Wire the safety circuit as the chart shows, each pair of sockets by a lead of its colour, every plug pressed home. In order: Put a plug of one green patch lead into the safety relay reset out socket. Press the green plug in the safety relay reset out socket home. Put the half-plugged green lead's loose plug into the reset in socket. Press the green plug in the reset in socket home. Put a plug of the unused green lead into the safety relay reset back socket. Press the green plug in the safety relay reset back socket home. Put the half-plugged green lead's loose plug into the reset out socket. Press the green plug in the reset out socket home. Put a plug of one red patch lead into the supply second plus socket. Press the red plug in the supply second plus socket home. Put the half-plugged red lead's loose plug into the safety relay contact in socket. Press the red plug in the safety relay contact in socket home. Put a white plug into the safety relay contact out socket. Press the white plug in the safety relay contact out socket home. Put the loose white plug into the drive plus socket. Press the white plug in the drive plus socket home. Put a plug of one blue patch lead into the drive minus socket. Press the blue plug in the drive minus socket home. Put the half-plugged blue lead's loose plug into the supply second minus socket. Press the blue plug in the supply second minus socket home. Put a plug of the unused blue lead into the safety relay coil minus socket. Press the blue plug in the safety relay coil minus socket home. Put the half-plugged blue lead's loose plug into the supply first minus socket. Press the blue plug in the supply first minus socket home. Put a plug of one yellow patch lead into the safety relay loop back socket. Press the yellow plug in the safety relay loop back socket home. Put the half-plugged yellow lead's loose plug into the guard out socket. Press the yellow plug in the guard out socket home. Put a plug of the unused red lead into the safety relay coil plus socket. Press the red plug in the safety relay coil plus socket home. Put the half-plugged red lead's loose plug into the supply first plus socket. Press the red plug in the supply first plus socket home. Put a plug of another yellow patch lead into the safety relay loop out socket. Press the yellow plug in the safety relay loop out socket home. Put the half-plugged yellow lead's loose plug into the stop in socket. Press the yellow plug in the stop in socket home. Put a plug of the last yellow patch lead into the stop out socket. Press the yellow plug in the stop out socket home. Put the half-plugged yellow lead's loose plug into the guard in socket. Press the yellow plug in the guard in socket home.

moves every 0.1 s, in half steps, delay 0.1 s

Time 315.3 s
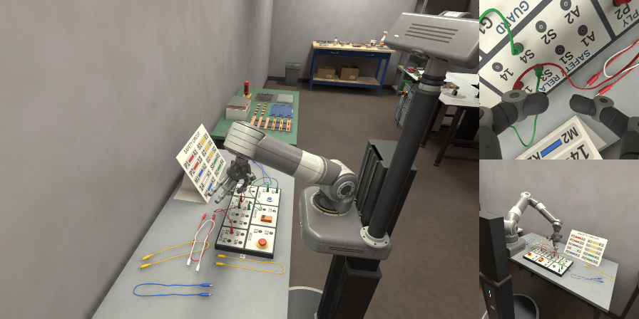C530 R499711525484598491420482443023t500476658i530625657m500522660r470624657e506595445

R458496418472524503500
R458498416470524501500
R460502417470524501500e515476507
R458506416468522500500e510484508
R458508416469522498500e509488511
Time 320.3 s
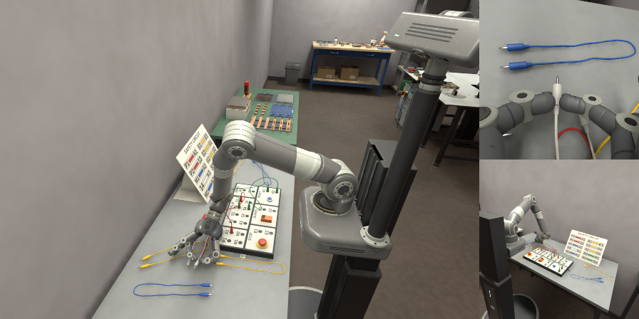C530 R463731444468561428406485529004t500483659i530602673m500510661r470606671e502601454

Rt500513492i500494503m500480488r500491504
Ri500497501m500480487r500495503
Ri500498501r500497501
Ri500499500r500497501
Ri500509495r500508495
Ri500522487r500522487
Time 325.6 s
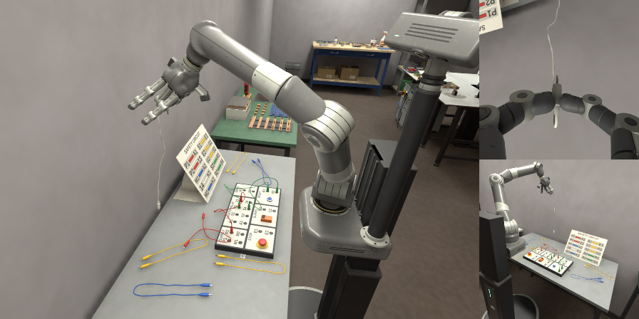C530 R440585480444578529452497413004t500483659i530626656m500510661r470626656e554569409

R460570512501480503500
R460580512500478500500
R470588513499478502500
R502592518499478502500
R534592524500478500500
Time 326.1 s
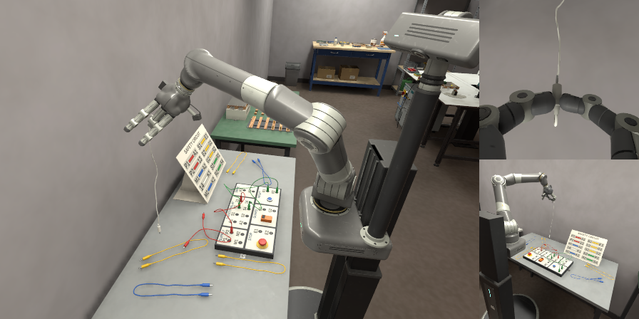C530 R430603482439577519468498405004t500483659i530626656m500510661r470626656e550570411

R549588529500478500500
R554584533500480500500
R557580536500480500500
R561576539500478500500
R566572543498478499500
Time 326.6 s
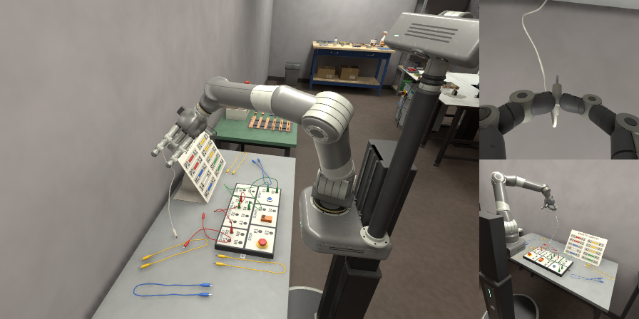C530 R442628490436576506488498401004t500483659i530626656m500510661r470626656e556563416

R568570544499478497500
R566570541501478498500
R568568542500478500500
R569564544500480500500
R569562546501480498500e478492560
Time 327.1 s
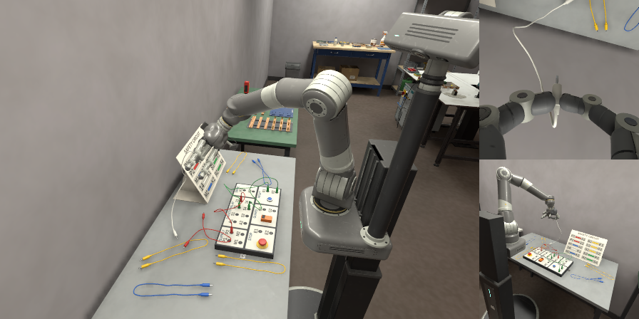C530 R461648502436576491510497401004t500483659i530626656m500510661r470626656e558555434

R566560543501480498500e451508545
R563558540501480498500e428524531
R563556540501480498500e412540530
R564556543501482498500e406550536
R564558543500482500500e420544557
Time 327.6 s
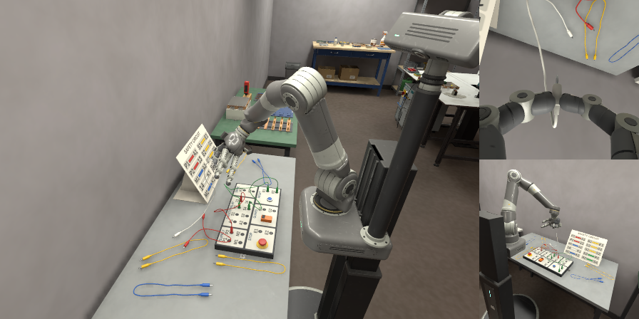C530 R481666515439576478531498405004t500483659i530626656m500510661r470626655e538562449

R564558541500480500500e440534577
R566558543501480498500e452534585
R566560543499480497500e455540590
R564564543499480497500e456548593
R565566545501480498500e460556594
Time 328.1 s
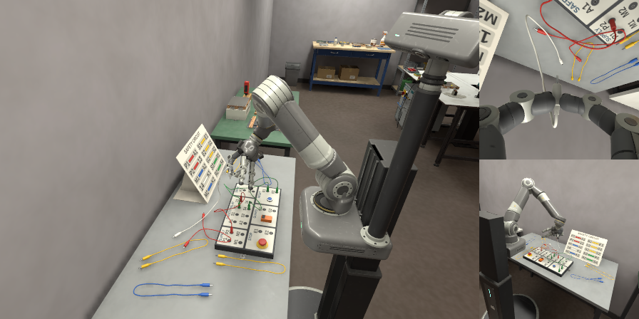C530 R497681525444576468547497412004t500483659i530626656m500510661r470626655e526570468

R566568543500480500500e466562594
R564572541500480500500
R559576539501480498500
R552580534503480499500
R542584527503480499500
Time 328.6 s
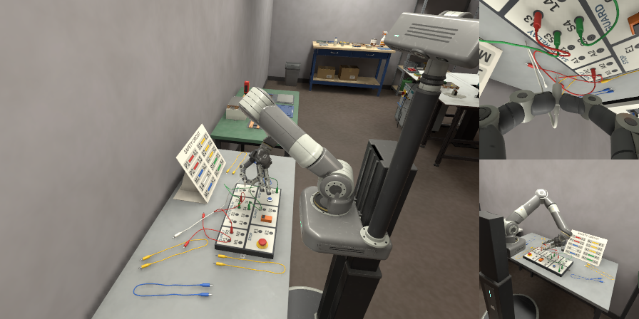C530 R515701536452576457564497423004t500483659i530626656m500510661r470626655e517588495

R529584520501480498500e478584554
R515574511501482498500
R505560504501490498500
R502538501
R500516500502500501500
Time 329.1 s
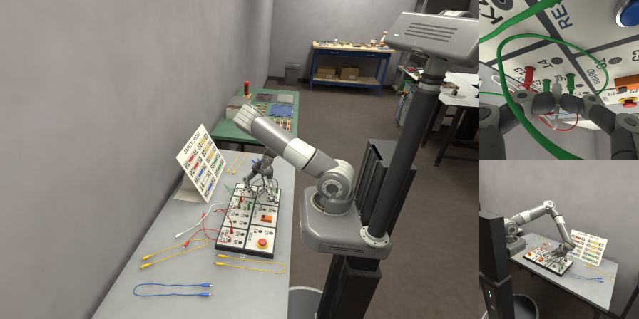C530 R522722541460576449576497435004t500483659i530626656m500510661r470626655e512608509

R500502500
hold
hold
hold
R498504499499500502500
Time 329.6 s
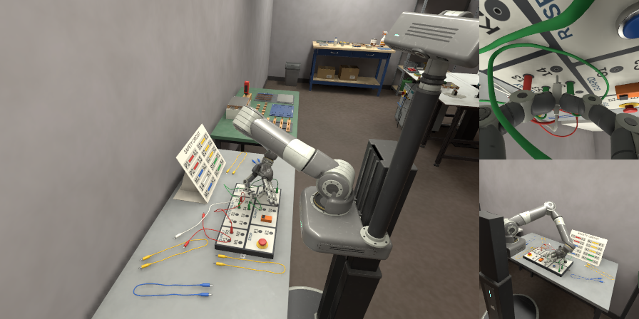C530 R522724541460576449576497435004t500483659i530626656m500510661r470626655e512609509

R496508499
R497510501497500501500
R500512500
R502512501
R500510500
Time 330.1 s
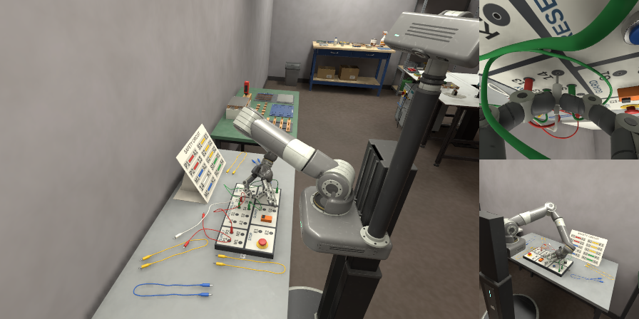C530 R522726541459575448576497435004t500483659i530626656m500510661r470626655e512611511

R501510498
R500508500
R500506500
hold
hold
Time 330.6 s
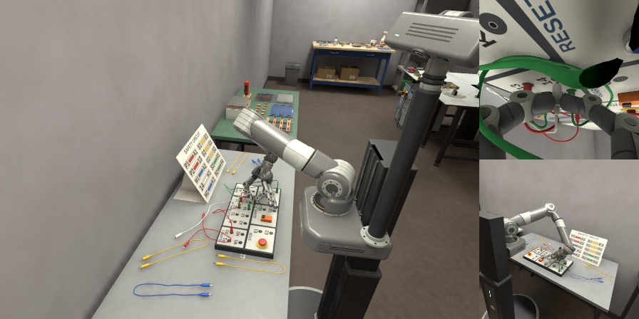C530 R522728541459575448576497435004t500483659i530626656m500510661r470626655e512612512

hold
R500504500
R499508502
hold
hold
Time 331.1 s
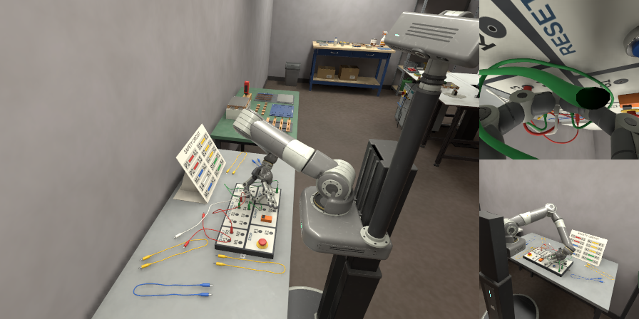C530 R522729541459575448576497435004t500483659i530626656m500510661r470626655e512613512

hold
Rt500507496m500489494
Rt500500501m500499500
Rt500498500m500501500
Rt500497500m500503500
Rt500495500m500505500
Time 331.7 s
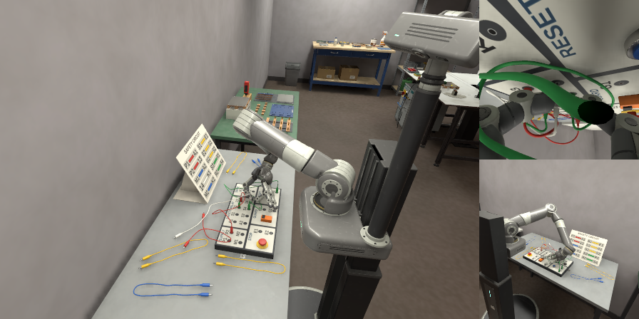C530 R522729541459575448576497435005t500482660i530626656m500511661r470626655e512613512

Rt500494499m500509499
Rt500497499i500499501m500507499r500499501
Rt500499499m500504499
Rt500501499
hold
R499498497506500496500
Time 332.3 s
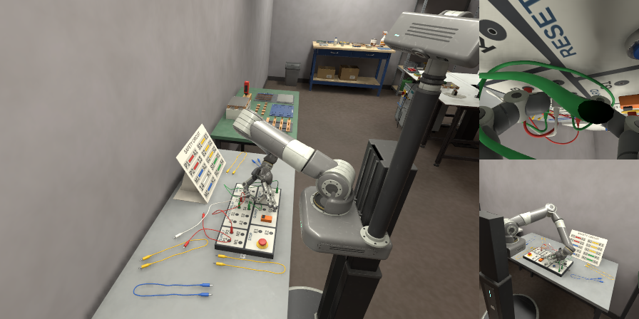C530 R522729541459575448576497435018t500478658i530625656m500519660r470625656e512613512

R499494497516500489500
R497490495523500482500
R496490494523500480500e460494413
R497490497523502480500e464498412
R497492497523502480500e469502411
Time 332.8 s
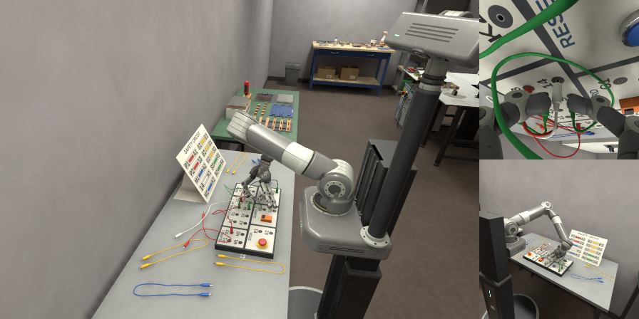C530 R521728541470588463576498435017t500478658i530625657m500519660r470625656e503611492

R497492495523500480500e471508410
R497492495523500480500
R497494497523500480500
R497494497523500480500
R497494497518500485500
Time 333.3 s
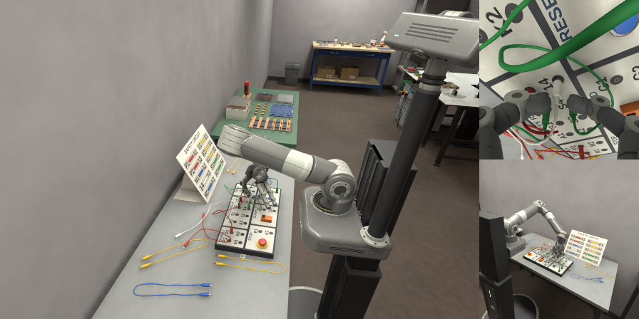C530 R521726540485597482575499434017t500478658i530625657m500519660r470625656e498613472

hold
hold
hold
hold
Rt500505500m500495500
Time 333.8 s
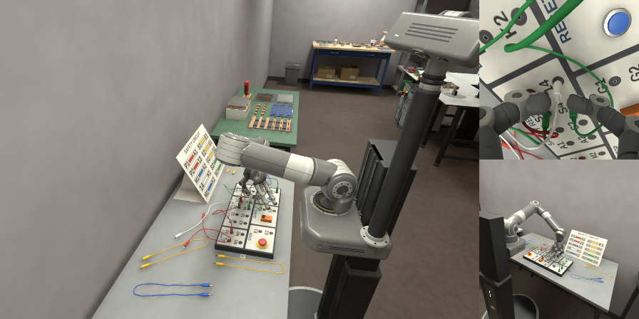C530 R521725540491599489575500434017t500478658i530625657m500519660r470625656e496615463

hold
R500500500t500505500m500495500
Rt500504500m500495500
Rt500503500m500495500
Rt500504500m500495500
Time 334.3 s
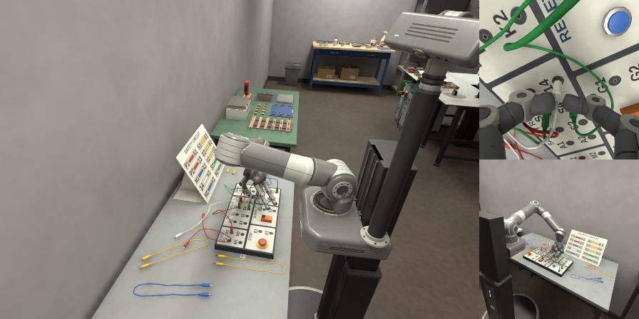C530 R521725540491599489575500434007t500484658i530625657m500513660r470625656e496615463

Rt500504500m500495500
Rt500504500m500498500
Rt500503498i500498501m500494497r500497502
Ri500497502m500493496r500496503
R500506500i500497503r500495504
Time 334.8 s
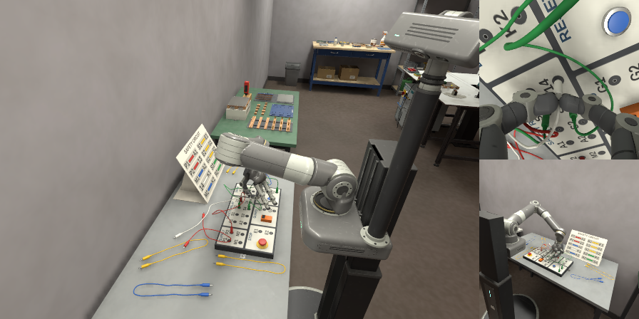C530 R521725540491599489575500434000t500487659i530624657m500510661r470624657e496615463

R500512500t500503498i500496503
R500518500i500496504r500497503
R500524500t500504498i500496503m500492496r500497502
R500526500t500505498i500497502r500497502
R501530498500500500500
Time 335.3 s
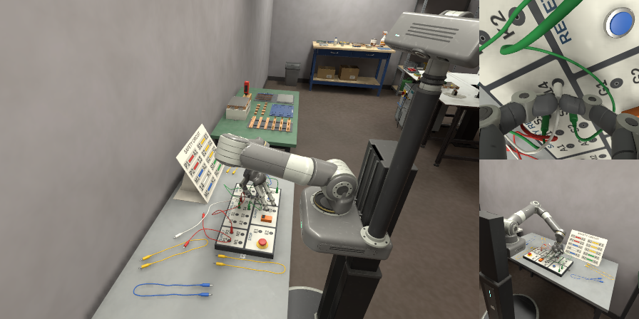C530 R521727540491599490575500434001t500486657i530619662m500510659r470619662e496616464

R499526496i500498501m500489496r500498502
R499526496
Rt500507499i500498502m500488497r500498502
hold
Rt500508499i500498502m500486496r500498501
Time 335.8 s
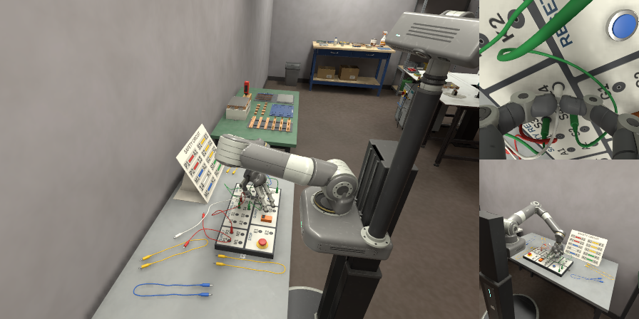C530 R521728540490599490575501434002t500485655i530615664m500511658r470615664e496617465

R499518496t500506499i500499500m500489497r500499500
R499508497500500500500t500500501i500504497m500497500r500504497e497510495
R499502497t500493502i500510492m500508502r500510493
Rt500491502i500510492m500511502r500510492
R500486500t500490502m500513502
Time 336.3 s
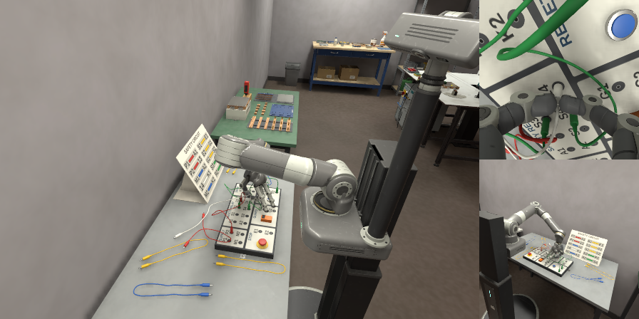C530 R521728540490599490575501434003t500484656i530618662m500511658r470618662e496617464

R499454502t500495501m500506501
R487434494497506503500m500502500
R465434478490518509500
R446448467487524515500e524438485
R431464460485524514500
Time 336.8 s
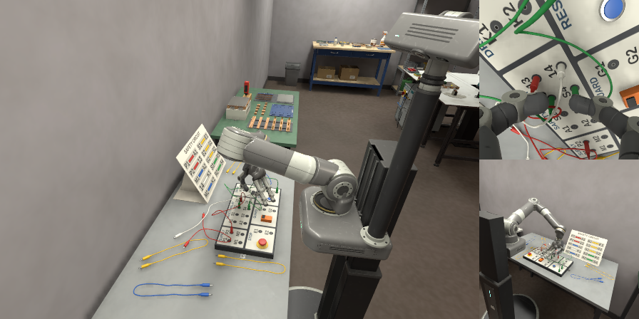C530 R517716538486598488570501429023t500476658i530624657m500522660r470625657e499606461

R422478455483524513500
R420486454482526515500
R420490454482526515500
R420496454480524515500e515474494
R424500456481522513500
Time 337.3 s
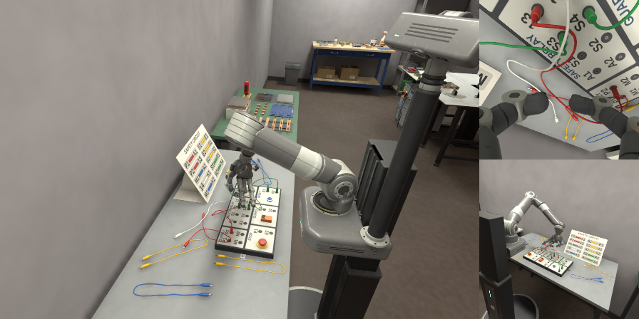C530 R494709524468592478549496413023t500476658i530624657m500522660r470625657e507592456

R429504459482518511500
R450502473478534503500
R479502489470562488500
R497500497461578478500e511482516
R502500501460582476500
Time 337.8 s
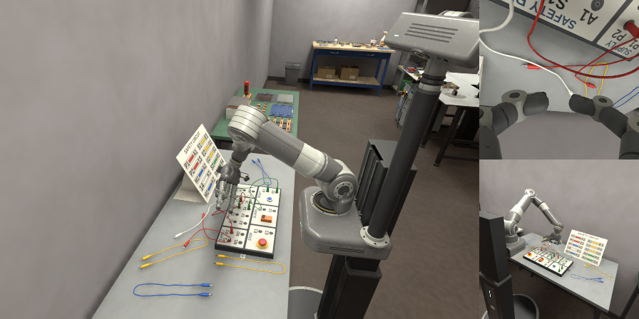C530 R480710516459587473517478404023t500476658i530624657m500522660r470625657e509588458

R501500503460584474500
R501500503458584473500
R500500500458584473500e511486516
R500500500458582473500
R500500500460582474500
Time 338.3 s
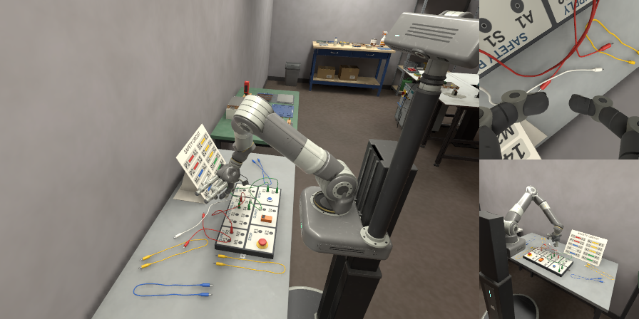C530 R480710516458587472432450446023t500476658i530624657m500522660r470625657e514582464

R500500500460584474500e511488512
R502500501458584473500
R500500500458582473500
R485500493464568482500e506494508
R461504477474540496500
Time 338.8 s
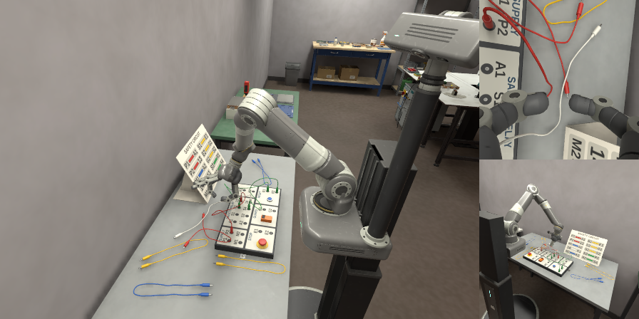C530 R480710516458587472410464524023t500476658i530624657m500522660r470625657e517579468

R441510463482522504500
R429514459482518509500
R427518459479518512500
R427522459477520511500
R429530459476520509500e475534517
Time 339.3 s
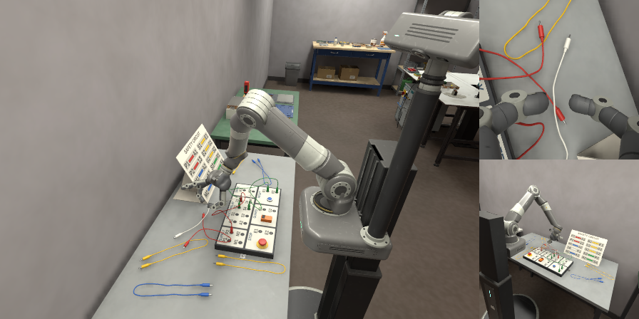C530 R464713507448579466421472555023t500476658i530624657m500522660r470625657e515581470

R431536460476518509500e471542518
R439546463478516509500
R451554471478516509500
R467554480480514508500
R482548492485510506500
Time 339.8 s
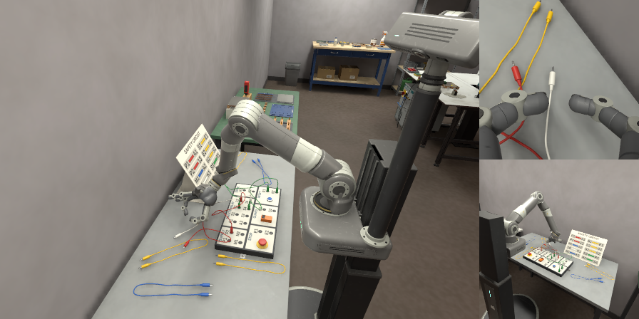C530 R446724496437566460434481573023t500476658i530624657m500522660r470625657e507593476

R494532498492506506500
R500514500497502503500
hold
R502500501
hold
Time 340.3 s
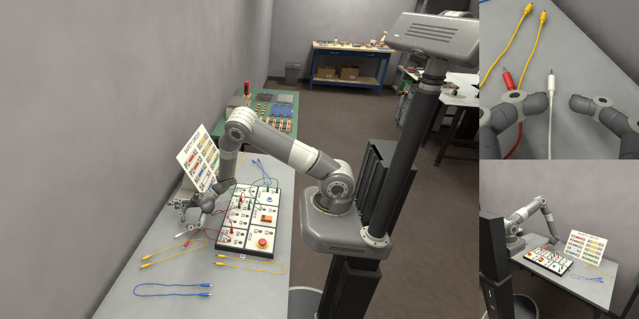C530 R443731495433561458438485577023t500476658i530624657m500522660r470625657e505600482

hold
R489516490500498500500e490518492
R478532478500496500500e483532488
R474534477500496500500e484532492
R479528480500496500500e487528496
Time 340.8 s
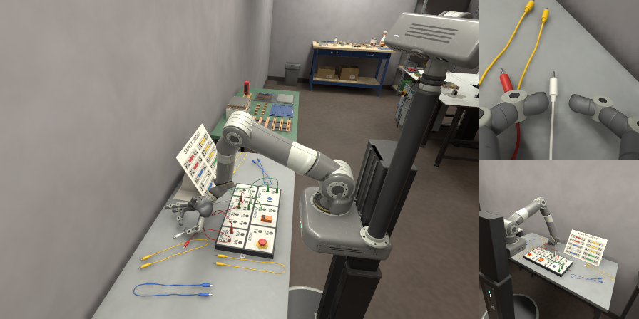C530 R440735492434561457437485576023t500476658i530624657m500522660r470625657e503604481

R486522485500494500500e489524496
R489518488
R494512494500498500500
R499508497
hold
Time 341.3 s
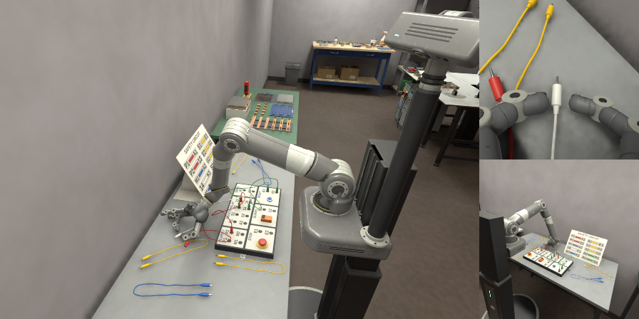C530 R437740489435561454434485574022t500476658i530624657m500522660r470625657e500610480

hold
hold
hold
hold
hold
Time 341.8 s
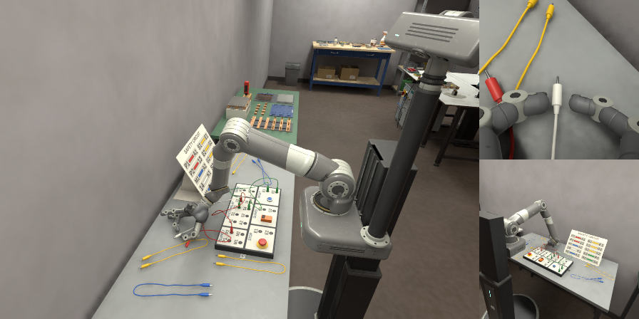C530 R437740489436561454434486574022t500477658i530624657m500522660r470625657e500610480

hold
hold
hold
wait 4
Rt500505501m500495500
Rt500506500
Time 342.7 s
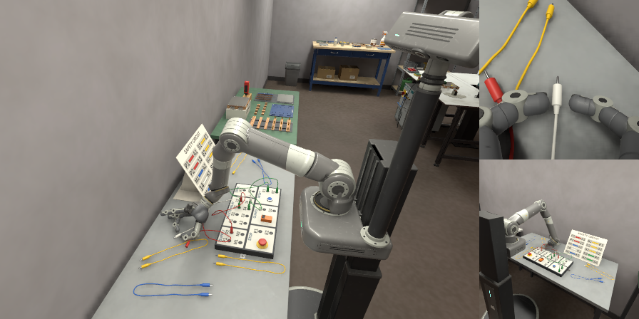C530 R437740489436561454434486574022t500477658i530624657m500521660r470625657e500610480

R500504500m500495500
R499504502t500504500m500495500
Rt500503500m500495500
Rt500503500m500495500
Rt500504500m500495500
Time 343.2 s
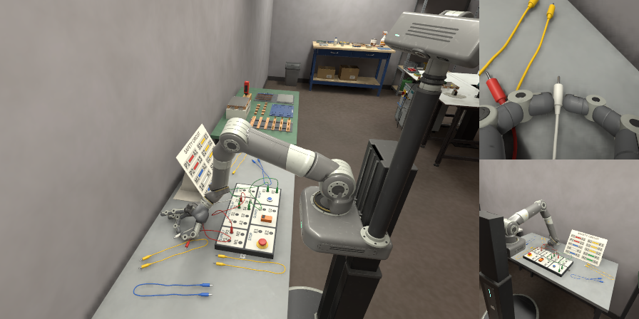C530 R437740488436561454434486574008t500482658i530624657m500513660r470625657e500610480

Rt500504500m500495500
Rt500503498i500499501m500493496r500499501
Rt500513492i500494505m500479486r500494505
Rt500521485i500493506m500467474r500493506
Rt500524483i500492506m500464470r500492506
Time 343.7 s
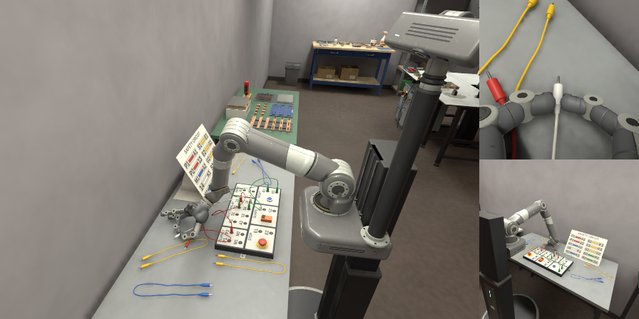C530 R437740489435561454434485574004t500484658i530621660m500511661r470622659e500610480

R500500500i500492506r500492506
R500494500i500492506r500492506
R500482500t500524482i500492505m500463469r500492506
R500468500i500492505r500492505
R500460500t500523484i500492505m500464471r500492505
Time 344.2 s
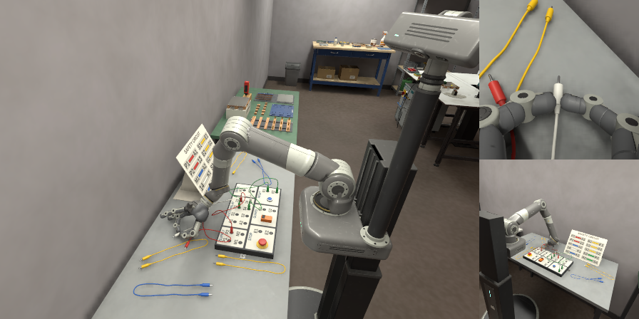C530 R437738489435561455434485574004t500484659i530609669m500511661r470613666e501608480

R500456500t500520486i500492505m500468476r500492505
R502466501t500517488i500492505m500473480r500492505e510474489
R500484500t500514491i500491504m500477485r500492505
Rt500513492i500494503m500480486r500491504
Ri500497501r500491504
